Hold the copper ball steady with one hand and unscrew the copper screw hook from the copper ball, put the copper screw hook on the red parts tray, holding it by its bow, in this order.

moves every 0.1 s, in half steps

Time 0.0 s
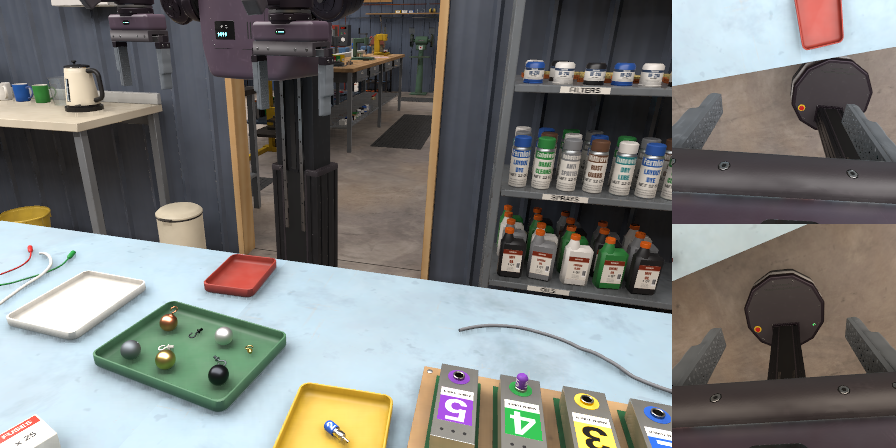C522 R404527497500600500415500553110e382415563 L481531445500600500415500553110e542442483

R498498504 L498498504
B502503502
B508511509
R502500501 L502500501 B517522517
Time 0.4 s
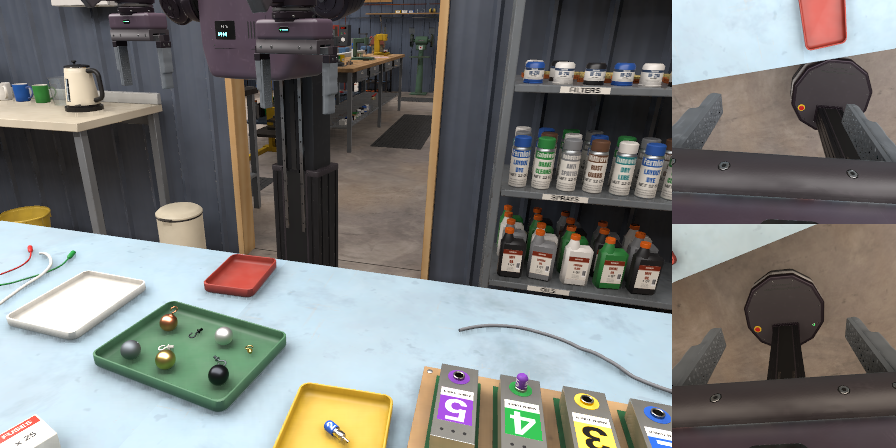C522 R406527495501600499415501552110e383415560 L484530443501600500414501552110e544442482

B524532524
B530540530
B534546535
B536550538
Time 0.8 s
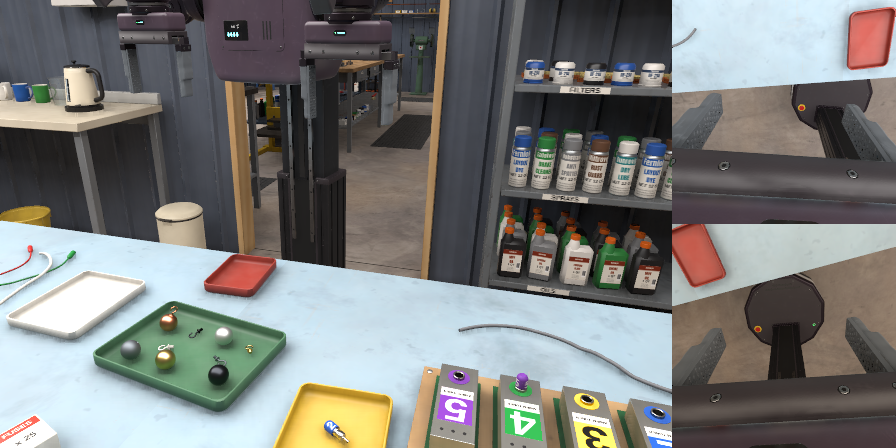C522 R423527466501600500410500543110e392415533 L506531422501600501410500543110e559442470

B536550538
B534547536
B530542532
B525535527
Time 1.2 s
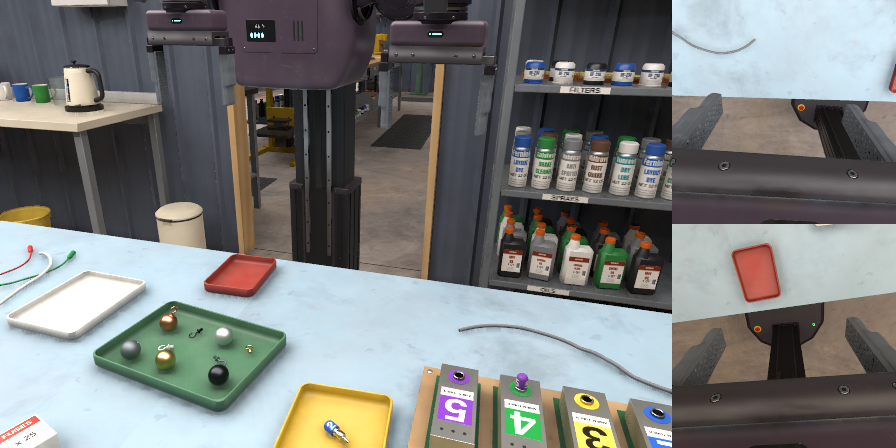C522 R445527441500600500406500534110e407415503 L532531406500600501406500534110e581442459

B519526520
B512515512
hold
hold
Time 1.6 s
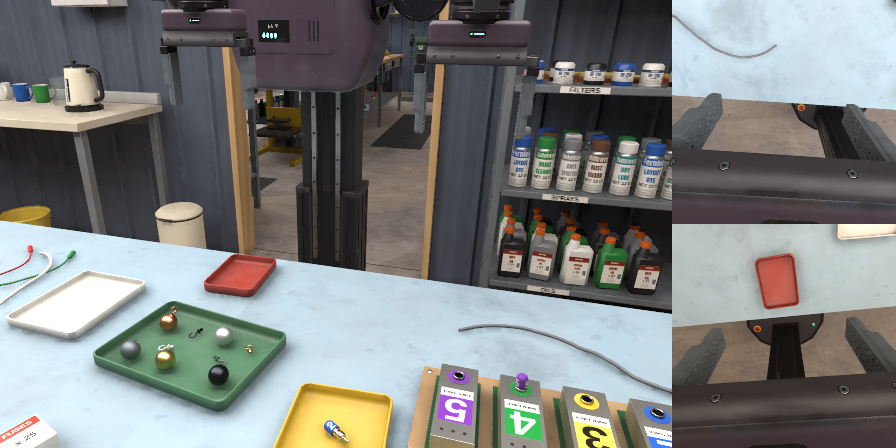C522 R452527434500600500405500531110e413415493 L539531402500600501405500531110e589442455

hold
hold
hold
hold
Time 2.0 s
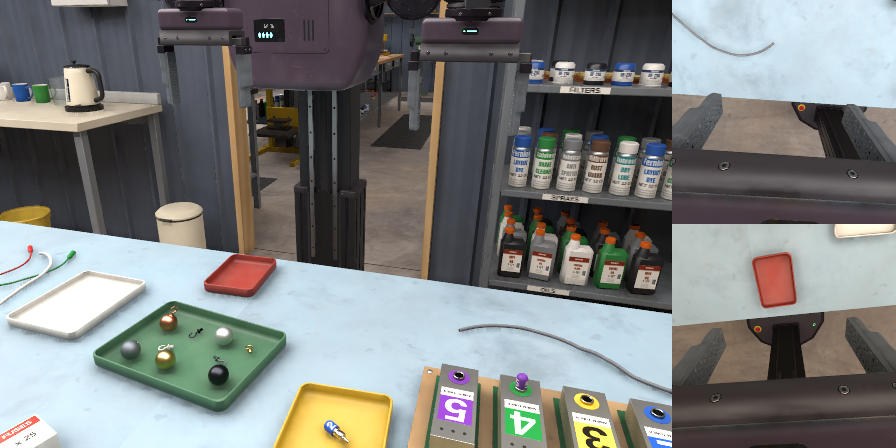C522 R451527435500600500405500531110e413415492 L538531402500600500405500531110e588442455

hold
hold
hold
hold
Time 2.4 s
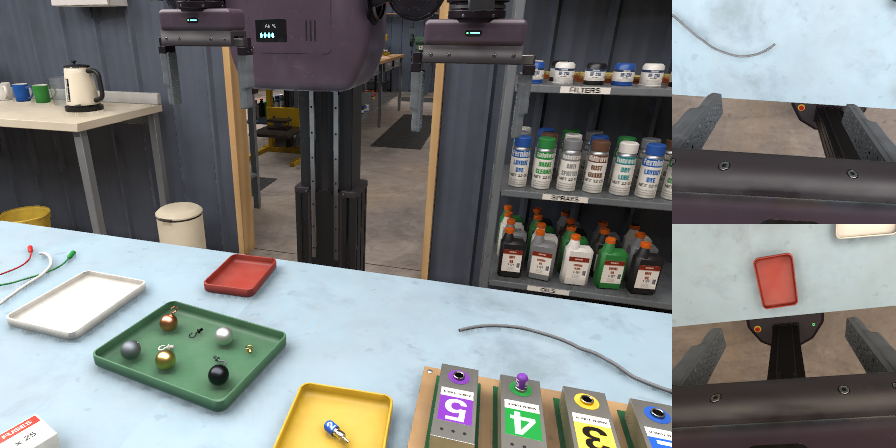C522 R451527435500600500405500531110e413415492 L538531402500600500405500531110e588442455

hold
L505502498499498502500
L513504490497496507500
L521508485495496513500
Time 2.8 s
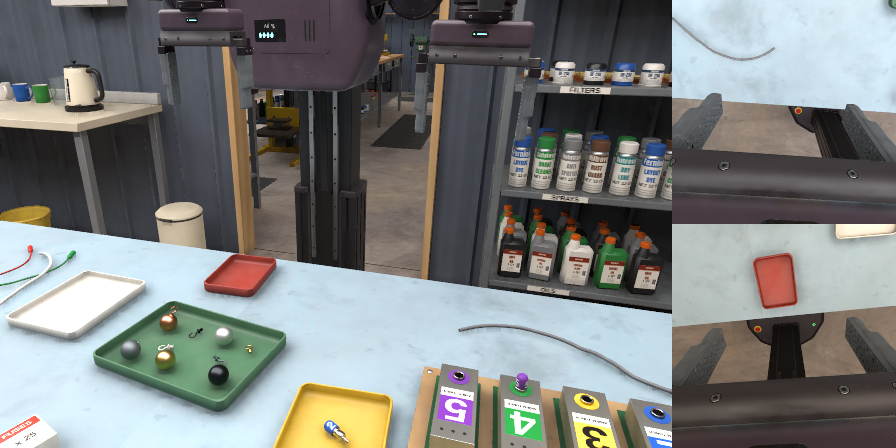C522 R451527434500600500405500531110e413415492 L540532400496600499404497529110e590444456

L526514483493496517500e535540521
L527522481492494519500e538550522
L520532478491494522500e543568522
L509544478490498524500e539582516
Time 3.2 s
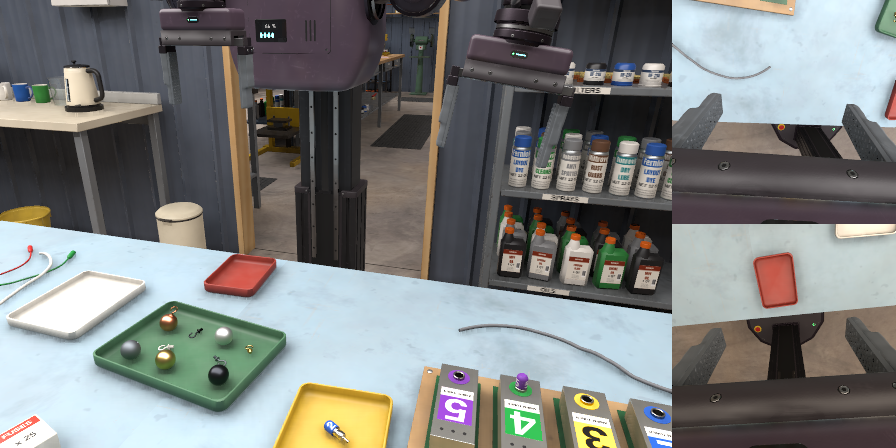C522 R451527435500600500405500531110e413415492 L546538395481598493405483526110e599456461

L495552481492502525500e531590508
L477556482493504523500e523594501
L462556487492508520500e511588494
L454550492493510517500
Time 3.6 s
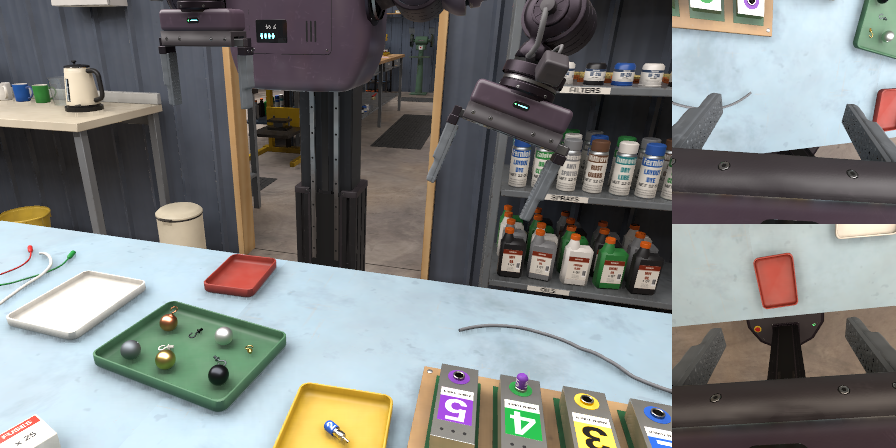C522 R451527434500600500405500531110e413415492 L540551391464592489411468532110e604476462

L452540496495510513500
L460530499496510509500e494554483
L472516499497506507500
L485504500
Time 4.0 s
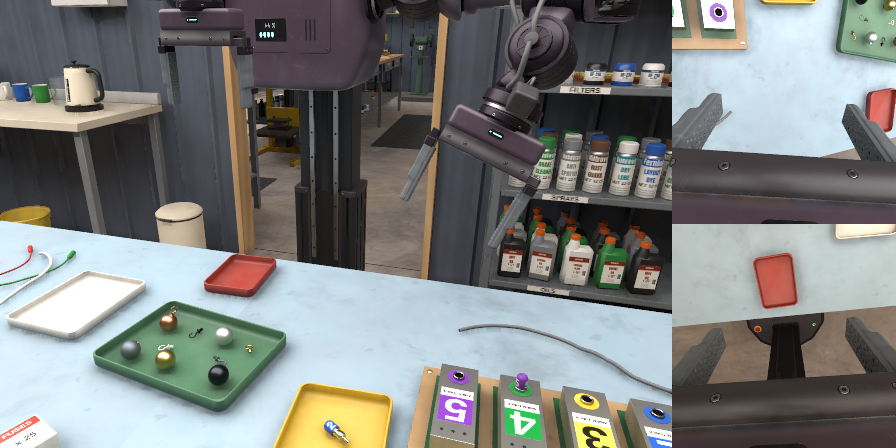C522 R451527434500600500405500531110e413415492 L533557389457589489415463537110e604486459

L496502505500500500500
hold
hold
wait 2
L500496504
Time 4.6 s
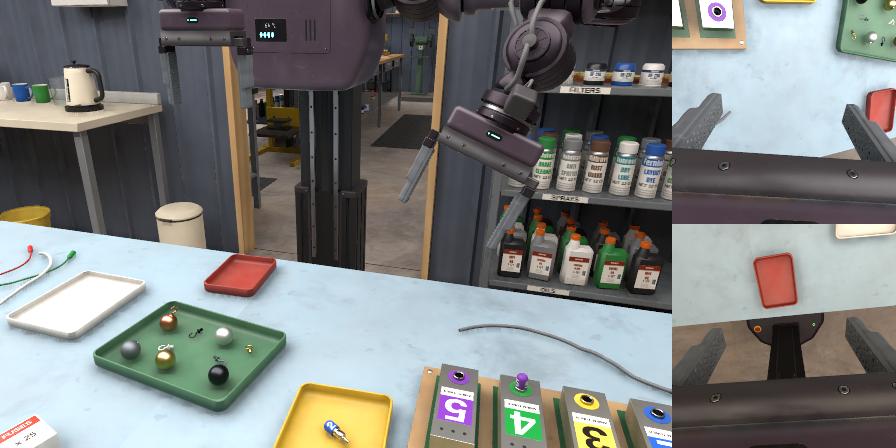C522 R451527435500600500405500531110e413415492 L533557390457590489415463537110e603487459

L500496506
hold
hold
R499500502500502500500
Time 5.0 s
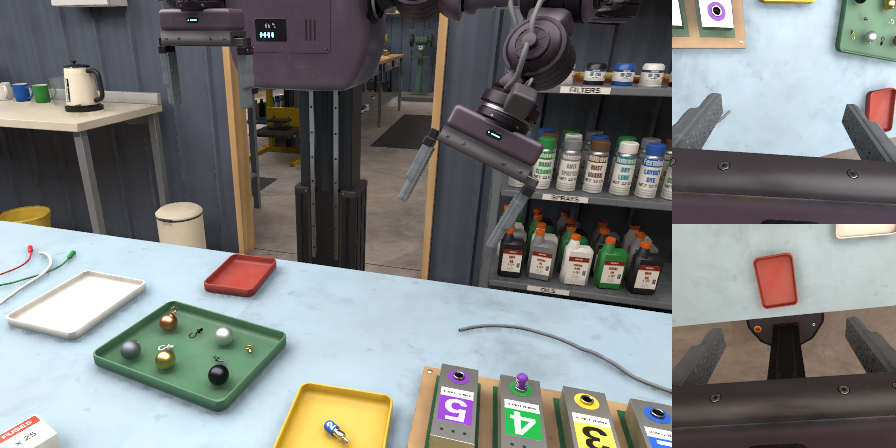C522 R451527435500600500405500531110e413415492 L533557390457590489415463537110e604486459

R496506498501516498500e476516479 L496500505498502499500
R492514493500534494492 L490500504498502499496
R487526484503560488500e436546455 L479504504498504499500
R483536478507582483486e426558448 L470506505498506499490
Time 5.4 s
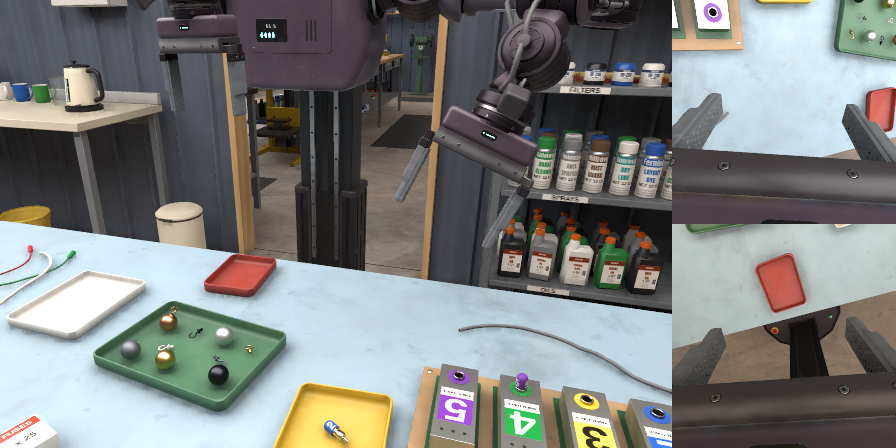C522 R450530432505600501416504555110e404421486 L531557390457590489415464539110e603489458

R480544475511594483500e430564454 L460510508498506499500
R480544475513596484491e428574460 L451514508496508500483
R483542478515596485500e433574468 L442518511496510500500
R484540476518596483495 L435518512494512498490
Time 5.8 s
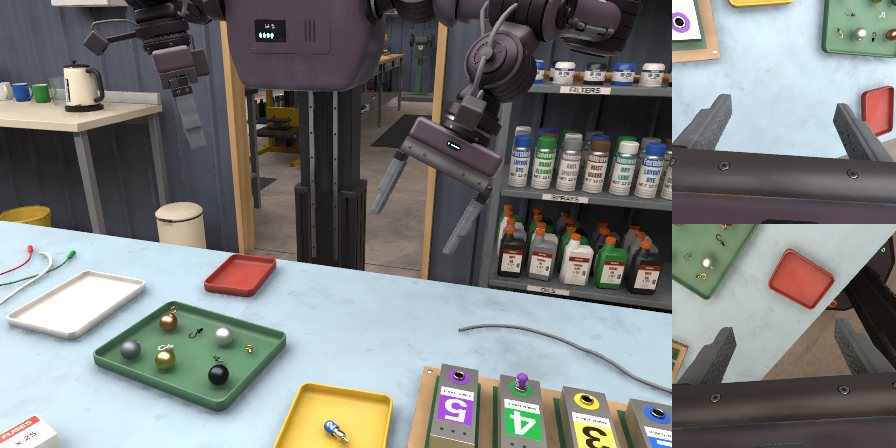C522 R446540426519598503475502597090e388436478 L520561391456589490418465545093e599499454

R482540475521594485500 L424522512493512497500e460552460
R482540475526594485494 L413526512492514499489e454544455
R483542474528594483500 L404528513492516499500e444550453
R480542475533592483494 L397530514492518499489e439542449
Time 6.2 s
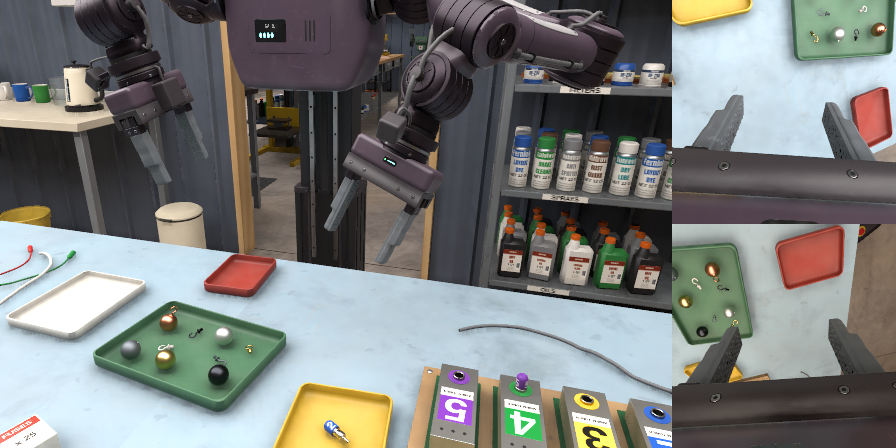C522 R442549420533594503544482588079e379450475 L502567393457590490423469556072e590510445

R482540475537590485500 L395532513492518499500e433538451
R482540475538588485494 L397530514492516499489
R482540475541588484500 L398530517492518499500
R482540475544586483494 L401530516492518499490
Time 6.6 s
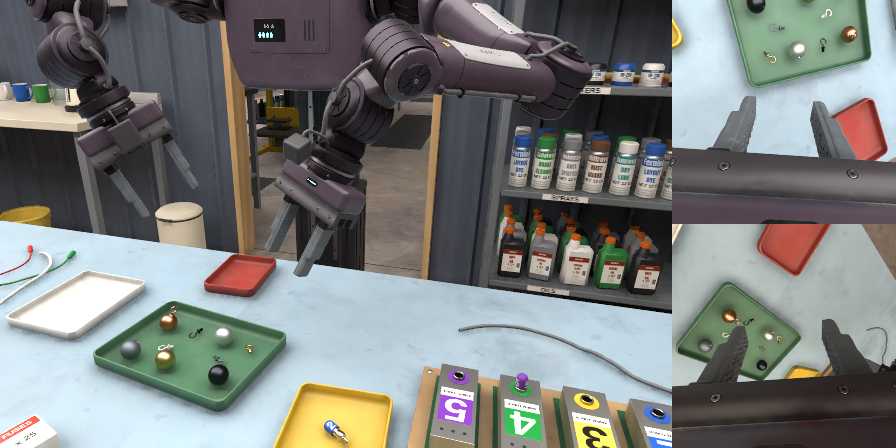C522 R438559414546589504583455532067e373465474 L479574396456589491431473568049e574519435

R483540474547584485500 L404528513492516499500
R483540474551584486494 L410526513492514499493
R485540474554582485500 L419524512494514500500
R484538476556578484495 L431520511494512500494
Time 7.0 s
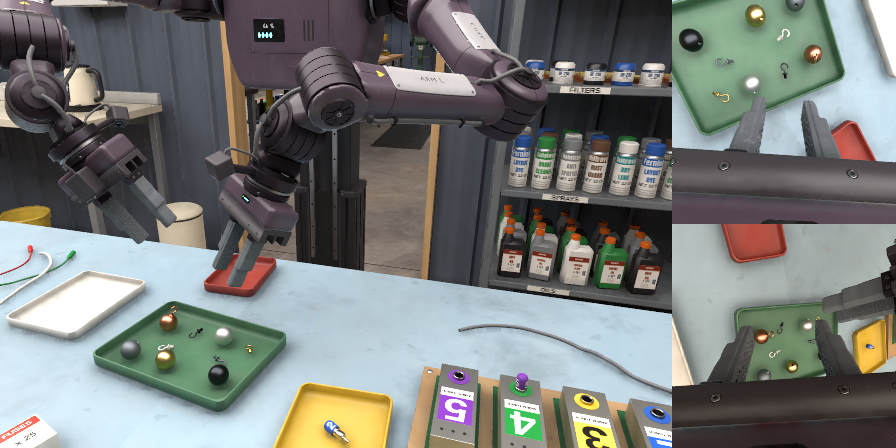C522 R434568407558581503575448459056e371479473 L459581398456589491440478577032e558525430

R484538476560576486500 L442518509494510500500
R485540474562574486494 L451514508496508500497
R485538472564572485500 L461510506496506500500
R486536475562566486500 L470508505498504499500
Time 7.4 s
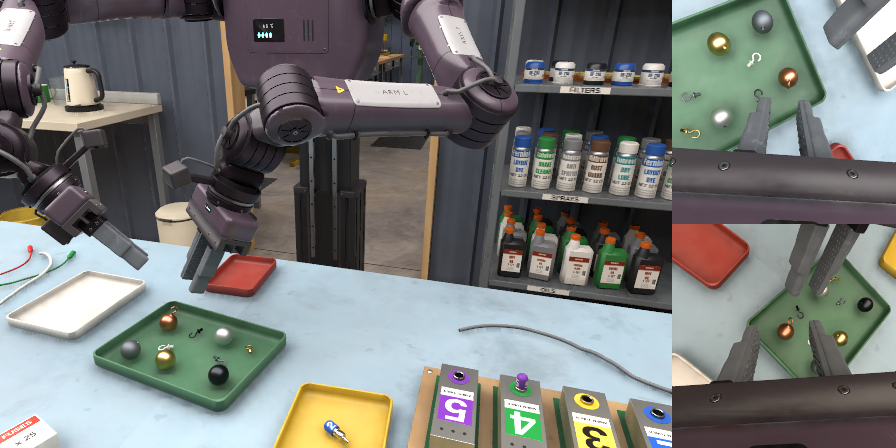C522 R430577401570572503531475408045e375493470 L447584399456589491445481581023e548527429

R490528483548550489500 L481506503498504499500
R493518491531532493500 L490502504
R499506497516516498500
R504498502504504500497 L501498503
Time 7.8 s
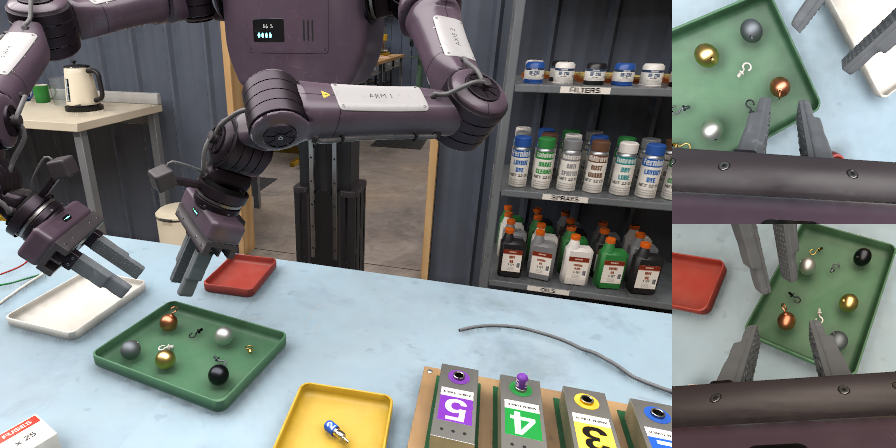C522 R428582398574567502503500400045e379499467 L444585400456590491446482582023e545527428

R503498503500500500500
R501498503
hold
hold
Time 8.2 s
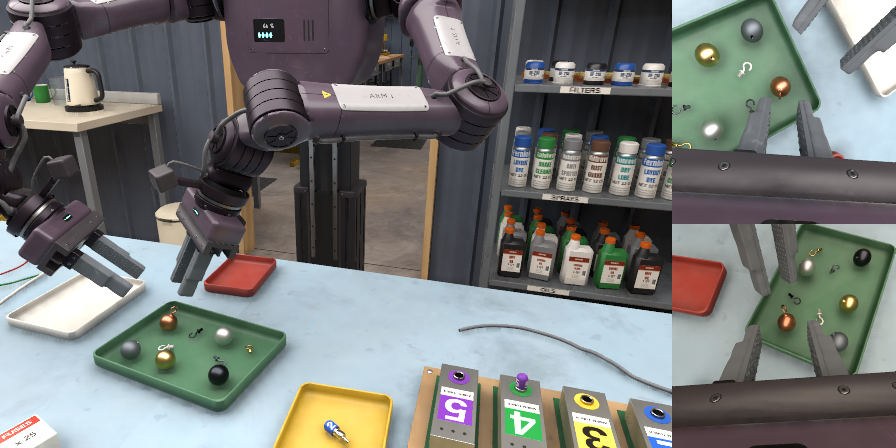C522 R428582398575567503503500400042e379499467 L444586400456589491446482582023e545527428

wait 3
R502498505
R504496506 L504498502
hold
hold
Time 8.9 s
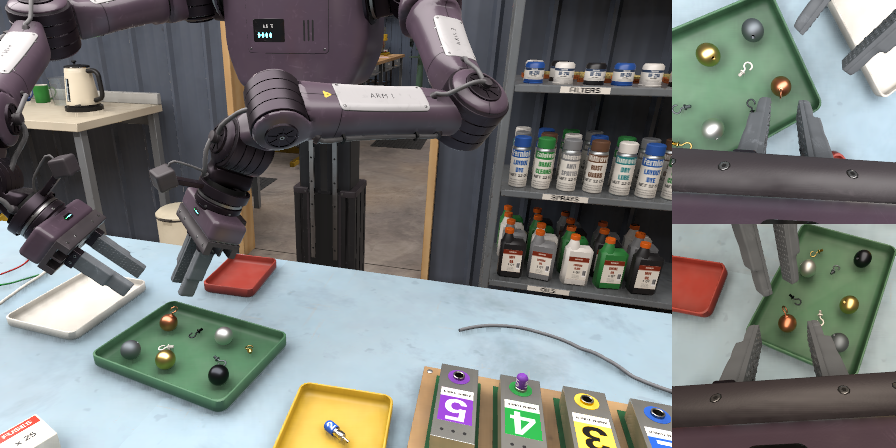C522 R428581398574567502503500400042e379499467 L444585400456589491446482582023e546527428

L502500501
hold
L499502502
L497508501
L496516500502500501500
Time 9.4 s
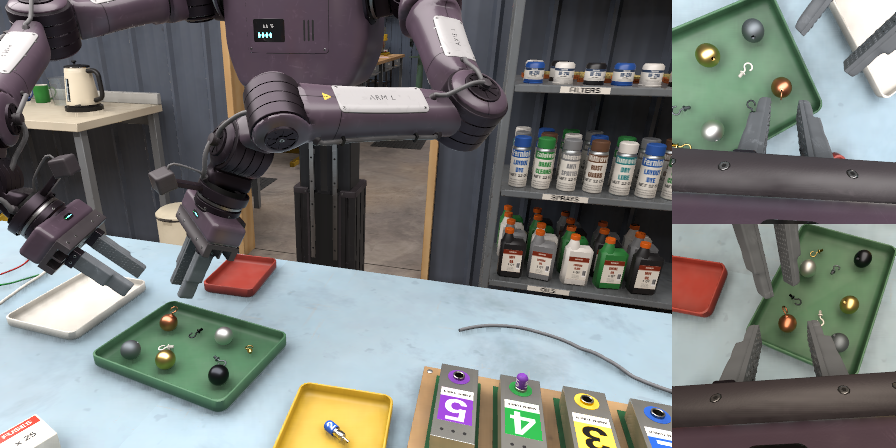C522 R428581398574567502503500400042e379499467 L444587399456589491446482582023e545528429

L490526498503498499500
L488530497
L488528497
L492522499
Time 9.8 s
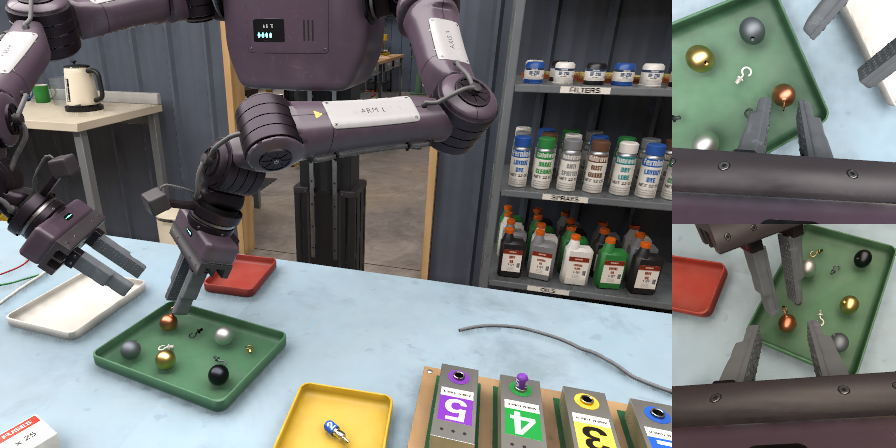C522 R428581398574567503503500400042e379499467 L441593398457590492445481581023e542529429

L494514500
L497508501
hold
hold
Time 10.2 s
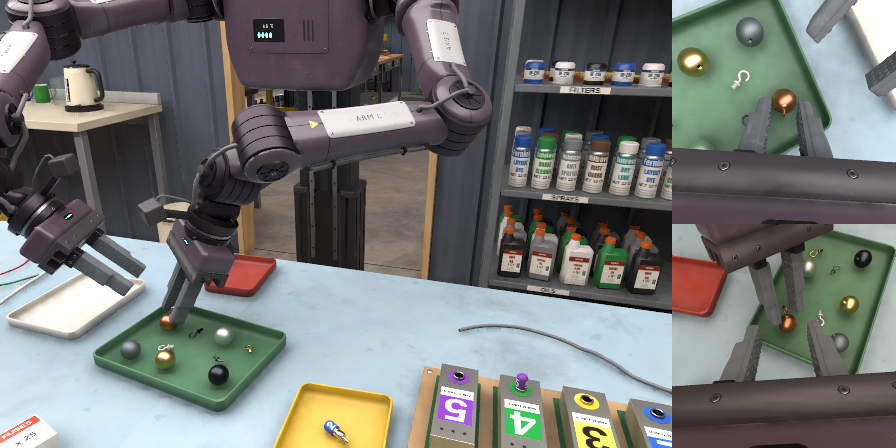C522 R428581398575567502503500400042e379499467 L440595398457590492445481581023e541530430

L502496501500500500477
hold
L501498503
hold
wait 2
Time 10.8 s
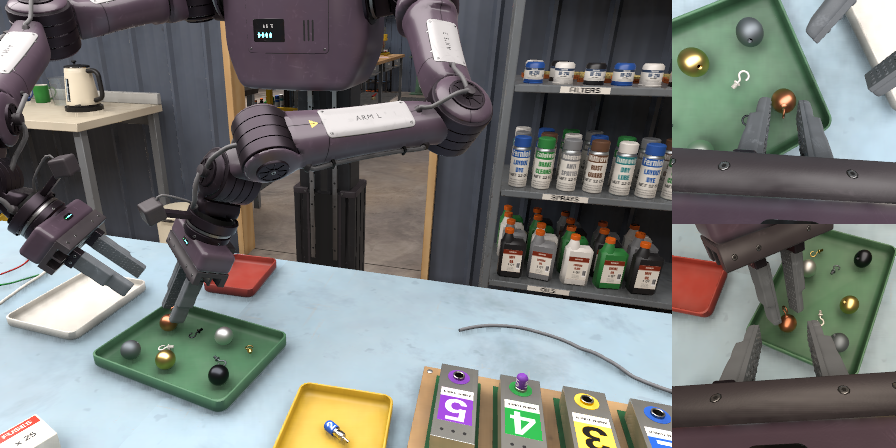C522 R428581398575567503503500400042e379499467 L440595398457590492445481581023e541530430

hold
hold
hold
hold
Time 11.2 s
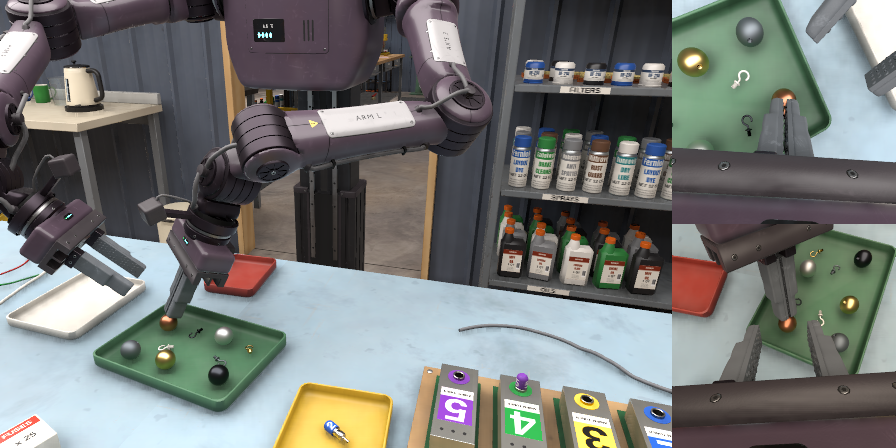C522 R428581398575567503503500400042e379499467 L440595398457590492445481581002e541530430

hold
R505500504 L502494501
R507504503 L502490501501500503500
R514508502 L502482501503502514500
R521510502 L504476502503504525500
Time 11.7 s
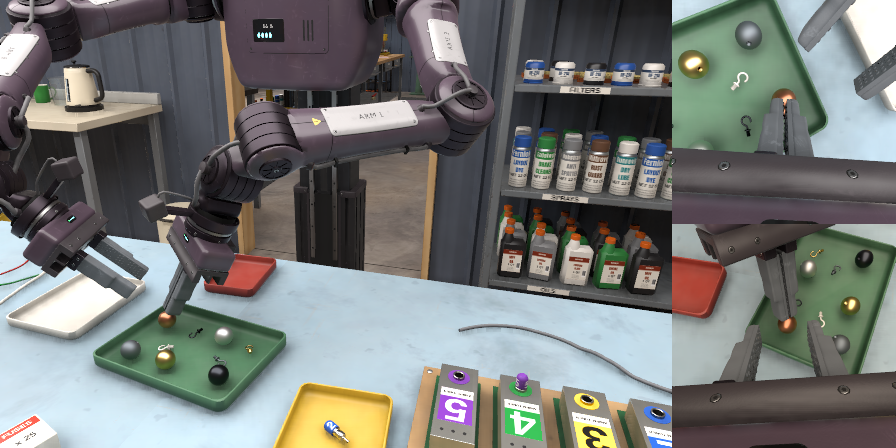C522 R430583398575567503503500400042e379500467 L440593398453588493446478581002e543530430

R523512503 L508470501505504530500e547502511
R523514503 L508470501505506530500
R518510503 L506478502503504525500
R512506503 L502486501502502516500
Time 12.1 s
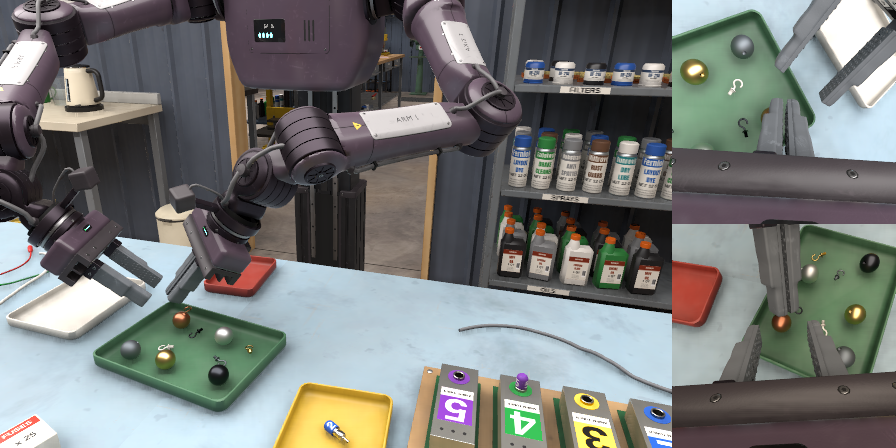C522 R434586398574567503503500400042e381502466 L441588398436576497455465582000e553531433

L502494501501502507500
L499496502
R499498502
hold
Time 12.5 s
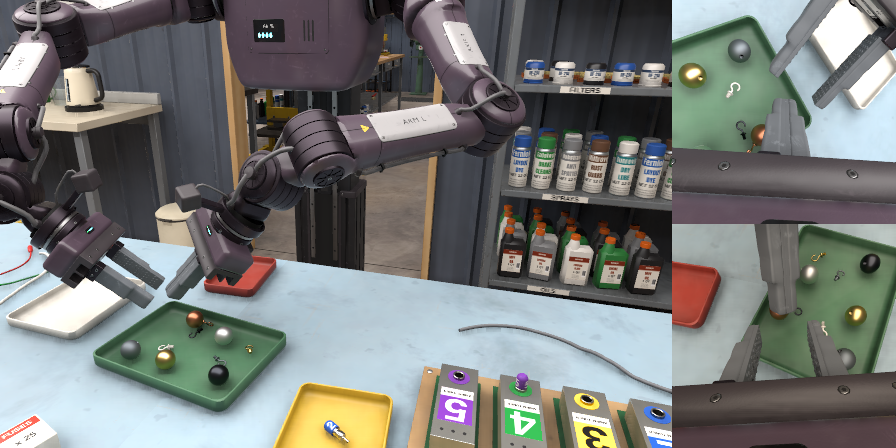C522 R434586398575567503503500400042e381502466 L441587398433574498457463582000e554531434

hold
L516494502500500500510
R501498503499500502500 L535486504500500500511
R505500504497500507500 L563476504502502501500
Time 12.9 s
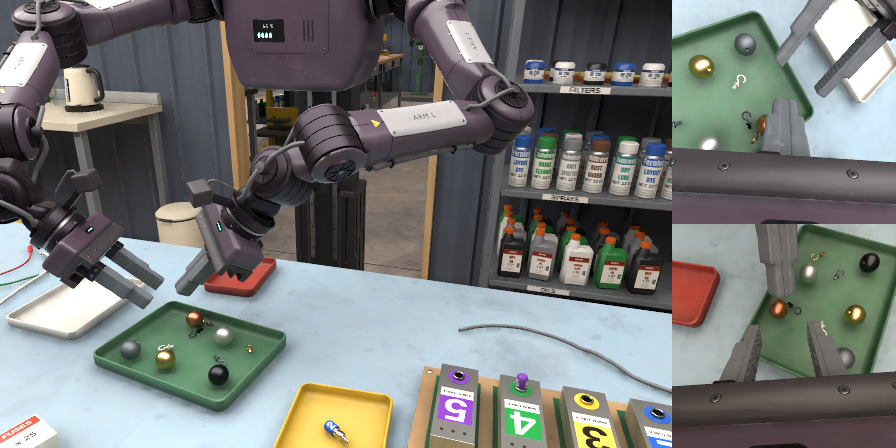C522 R434586398574568502503500400042e381502466 L446585398433574499457463582000e557530434

R513504505495498517497 L586470507504504502519
R523510507491494533500 L597466507
R530514510487490549500 L593468505503502499513
R534516512486488561500 L569476505503502499500
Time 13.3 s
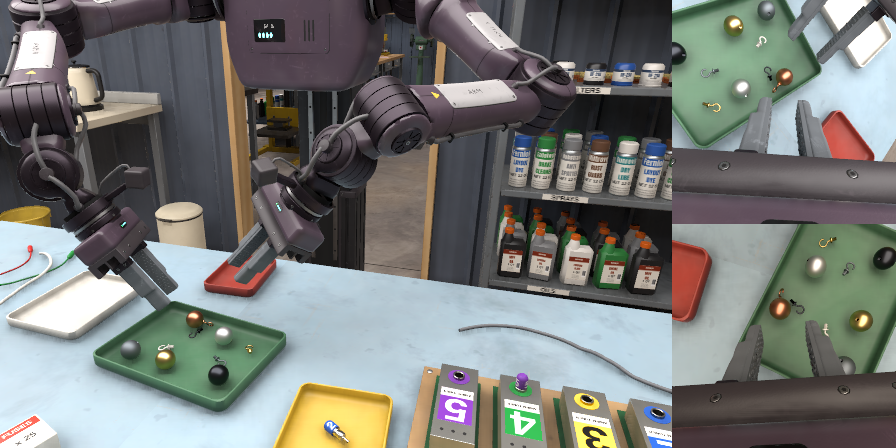C522 R439589399551586500510494401039e381499466 L466578399433574501458462582022e573524439

R535516510485488567494 L543486505
R529514508487488564500 L521492502502502501500
R526510506490488556500
R517506505492492540500 L497498501
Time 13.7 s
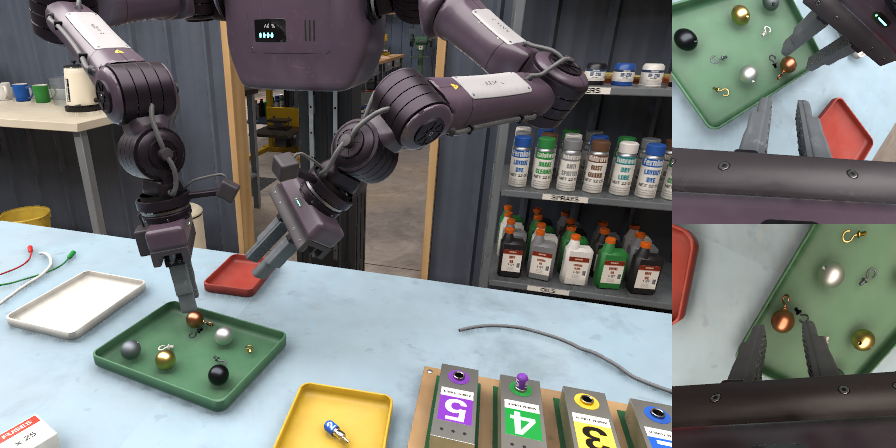C522 R446592400510599494522492403032e393493456 L471577399433574503460460582022e577522440

R511502505496496526500
hold
hold
R497500503500500500500
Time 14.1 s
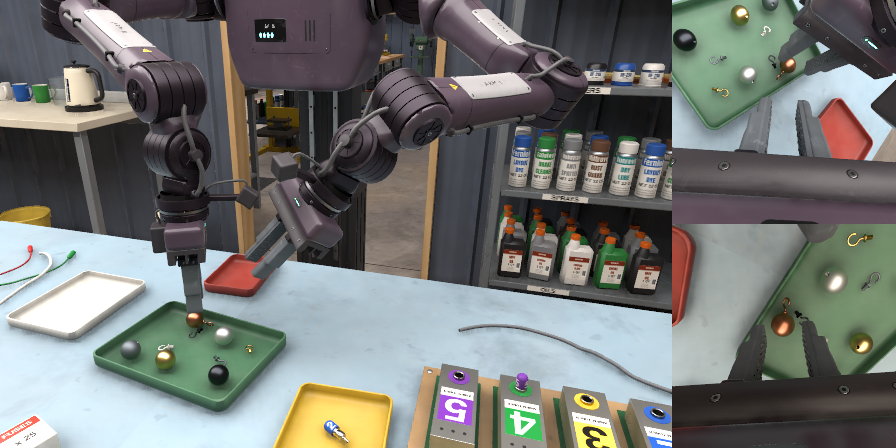C522 R447592400502600493523493403032e399492453 L470577399433574503460460582022e577522440

R498500504
hold
hold
R498498504
R497498503
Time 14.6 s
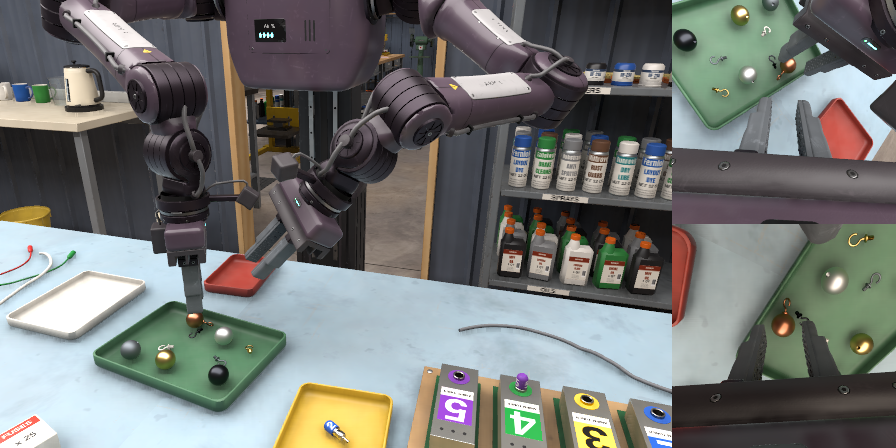C522 R447592400502600493523493403032e399492453 L470577399433574503460460582022e577522440

L497500503
R497500503
L498498504
hold
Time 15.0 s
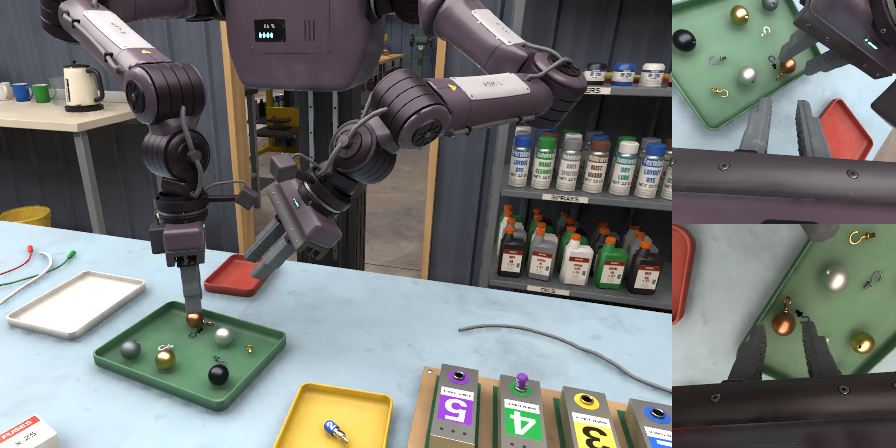C522 R447592400502600493523493403032e399492453 L470577399433574503460460582022e577522440

R499500502498498499500
R497506501496494498500
R494514500496492498500
R493522497496490500500
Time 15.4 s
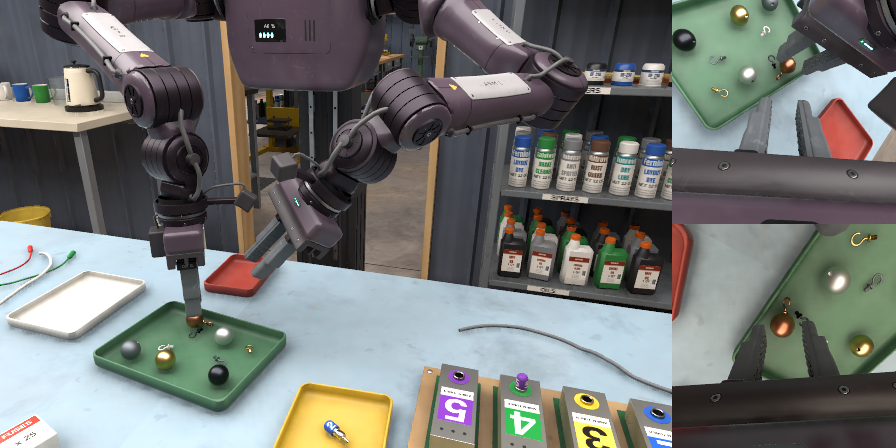C522 R446594400503600492527491404032e398493454 L470577399433574503460460582022e577522440

R495522496496492500500
R498520499
R499516502
R501510503
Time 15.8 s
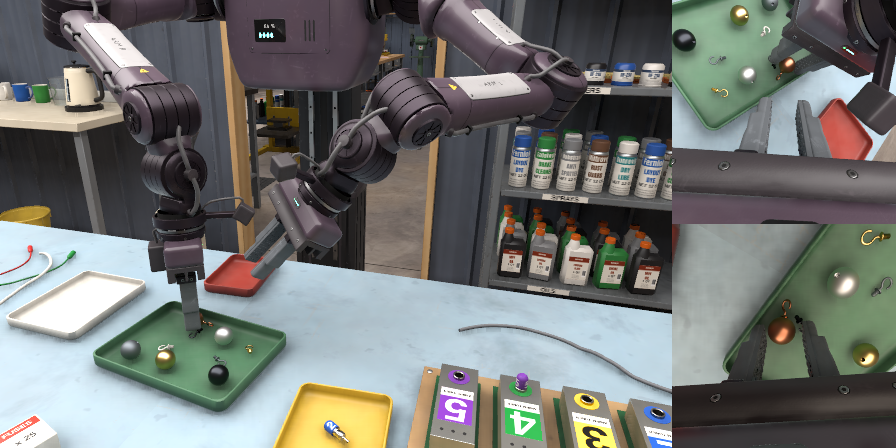C522 R446599399503599490530490405032e399495454 L470577399433574503460460582022e577522440

R499504502498500499468
hold
hold
hold
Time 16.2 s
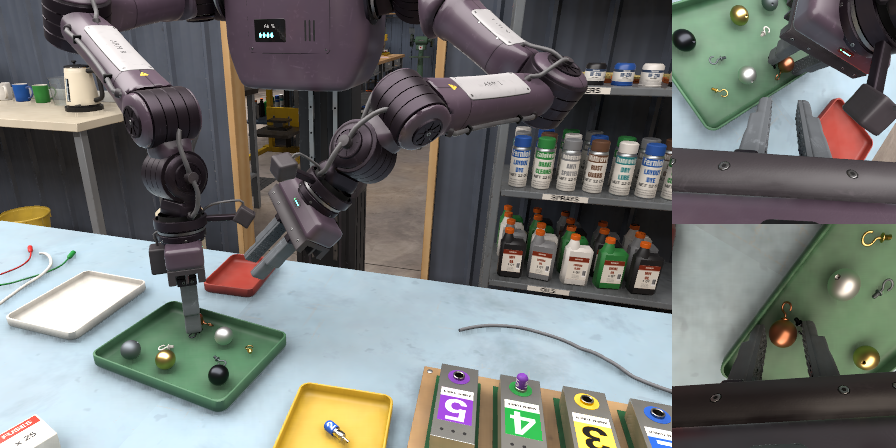C522 R446600399503599489530489405032e399496454 L470577399433574503460460582022e577522440

hold
hold
R499492502 L497498503496504500500
R498484504e504486495 L495498502488512502500
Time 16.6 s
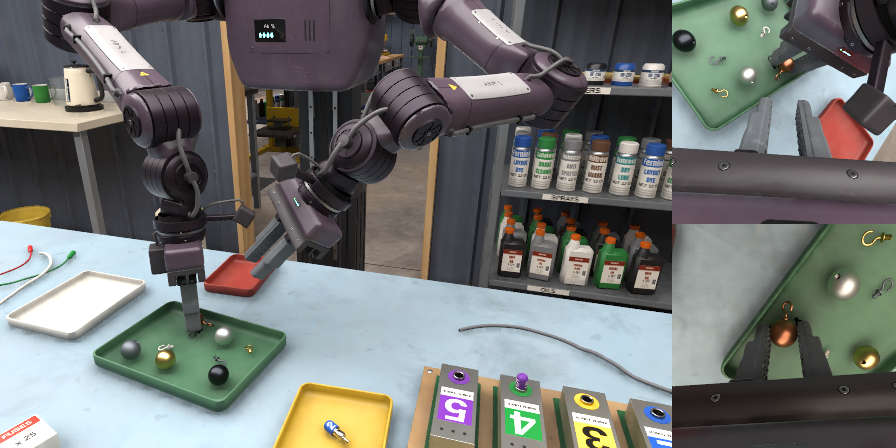C522 R446599399503599489530489405024e399496454 L470577399433574503461461583022e577522440

R497474503500500494500 L490498503475526503500
R495466502501500481500 L486498503461540506500
R489466500503500467500 L482498501451550508500
R485472500503500451500 L482500501447554509500
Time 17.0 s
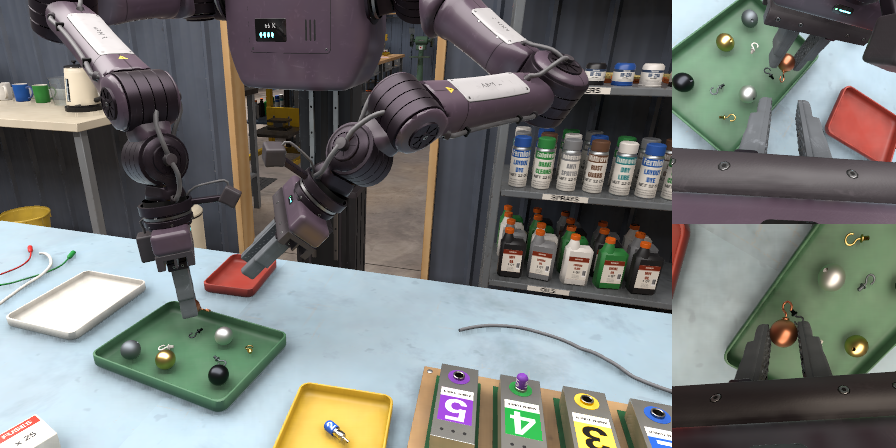C522 R445593398516598491529486405024e391493457 L467577399430572502488485598022e577521439

R483478500505498441500 L480498501444554510500
R480478501503498439500 L480498502442554509500
R481476499504500437500 L482498501442554509500
R481476499507500436500 L484498502442554509500
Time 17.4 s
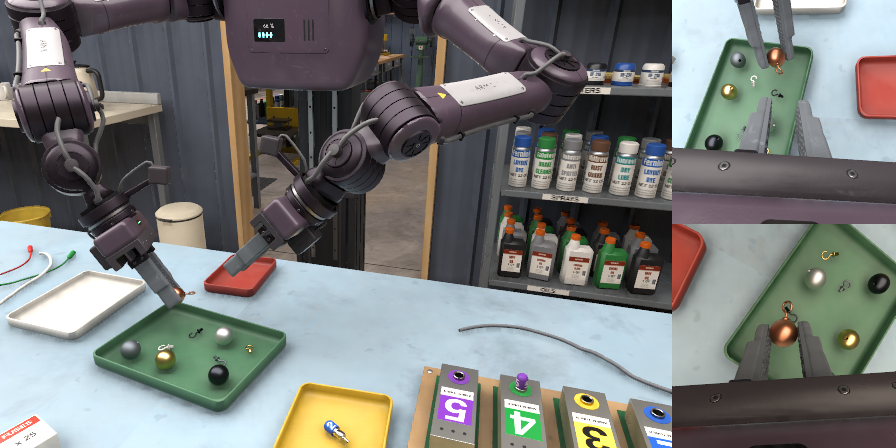C522 R441588398557582494521478405024e378499468 L463577398427568502528527592022e576520438

R483478500506498444500 L484498502442552509500
R487482501503498460500 L485498500442550509500
R493488501501500477500 L483498500440550510500
L484498502440550510500e493490486
